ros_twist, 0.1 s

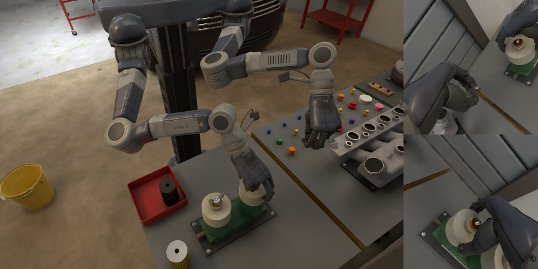R 596 -57 999, 0 0 -100, 97 25 0, 79, tips 15 1 124, 24 94 126, 6 95 126, -10 43 56, -22 42 51. L 598 132 1089, 0 0 -100, -88 47 0, 12, tips 15 -32 124, 24 -58 125, 6 -59 125, -10 -43 56, -22 -42 50. Base. Camera 880 -346 1622, -63 29 -72, 47 88 -6

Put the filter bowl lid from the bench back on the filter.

right_twist: {linear: {x: 0.001, y: -0.003, z: 0.041}, angular: {x: 0.00, y: 0.00, z: 0.00}}
right_gripper: {position: 0.083}
right_thumb: {thumb_x: -0.001, thumb_y: -0.017, thumb_z: 0.004}
right_index: {index_x: 0.001, index_y: 0.014, index_z: 0.002}
right_middle: {middle_x: 0.000, middle_y: 0.017, middle_z: 0.002}
right_ring: {ring_x: 0.000, ring_y: 0.000, ring_z: 0.000}
right_little: {little_x: 0.000, little_y: 0.000, little_z: 0.000}
left_twist: {linear: {x: 0.000, y: 0.000, z: 0.000}, angular: {x: 0.00, y: 0.00, z: 0.00}}
left_gripper: {position: 0.000}
left_thumb: {thumb_x: 0.000, thumb_y: 0.000, thumb_z: 0.000}
left_index: {index_x: 0.000, index_y: 0.000, index_z: 0.000}
left_middle: {middle_x: 0.000, middle_y: 0.000, middle_z: 0.000}
left_ring: {ring_x: 0.000, ring_y: 0.000, ring_z: 0.000}
left_little: {little_x: 0.000, little_y: 0.000, little_z: 0.000}
cmd_vel: {linear: {x: 0.000, y: 0.000}, angular: {z: 0.00}}
